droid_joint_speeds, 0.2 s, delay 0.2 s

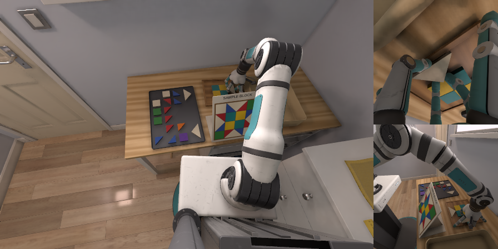R joints 10 57 74 7 50 -111, 698 -91 31, -1 9 -100, -11 99 9, 39, tips 0 -27 147, 106 -35 135, 16 22 147, -16 22 147, -109 -35 133. Torso joints 672. Base. Camera 7 189 818, 46 2 -89, 4 -100 0

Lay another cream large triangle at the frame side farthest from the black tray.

[0.00, 0.00, 0.00, 0.00, 0.00, 0.00, 0.73, 0.000, -0.006, 0.001, -0.002, -0.001, -0.007, 0.007, 0.001, 0.001, -0.006, 0.001, -0.001, 0.000, 0.000, 0.000, 0.000, 0.000, 0.000, 0.00]
